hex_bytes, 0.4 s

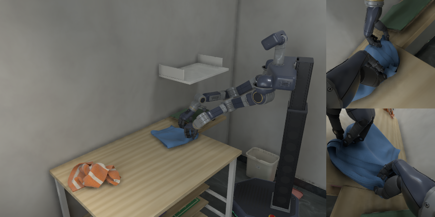R 138 917 1776, -7 100 5, -88 -4 -47, 27, tips 15 24 124, 21 66 125, 4 67 125, -12 63 122, -28 65 109. L 170 911 1630, -6 99 11, 49 13 -86, 0, tips 18 -34 124, 22 -51 126, 2 -48 126, -13 -47 122, -27 -49 110. Base. Camera 1735, -1 39 92, 100 3 0

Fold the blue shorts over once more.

80A842806800800800DA180182F8028007B98018017BF8078007A58018027B7800800800800800800800FFF800800800800800800800800800800800800800800800800800800
